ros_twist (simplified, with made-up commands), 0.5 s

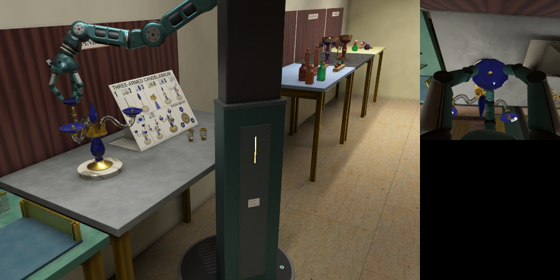R 187 602 272, -1 -1 -100, 22 -98 0, 56, tips 0 -34 153, 32 18 153, -33 19 153. Base. Camera -1264 518 587, 89 -29 -35, -31 -95 -2

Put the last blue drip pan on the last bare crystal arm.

twist: {linear: {x: 0.000, y: 0.000, z: -0.026}, angular: {x: 0.00, y: 0.00, z: 0.00}}
gripper: {position: 0.041}
thumb: {thumb_x: 0.000, thumb_y: 0.000, thumb_z: 0.000}
index: {index_x: 0.000, index_y: 0.000, index_z: 0.000}
middle: {middle_x: 0.000, middle_y: 0.000, middle_z: 0.000}
cmd_vel: {linear: {x: 0.000, y: 0.000}, angular: {z: 0.000}}
